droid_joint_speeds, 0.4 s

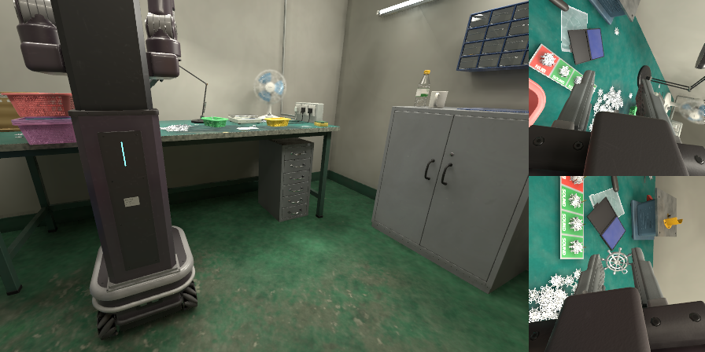R joints 14 14 43 123 -53 -53 -75, 416 -127 1009, 62 51 -60, 61 17 77, 34. L joints 11 8 29 133 -44 -48 73, 445 144 1073, 72 -39 -57, 25 -62 74, 50. Torso joints 777. Base. Camera -1108 -65 963, 84 -43 -32, -45 -89 2

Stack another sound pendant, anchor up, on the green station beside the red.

[0.06, 0.32, 0.11, -0.60, -1.03, -0.79, -0.87, 0.70, 0.31, 0.56, -0.19, -0.25, -1.14, -0.81, 1.36, 0.47, 0.000, 0.000, 0.000, 0.000]
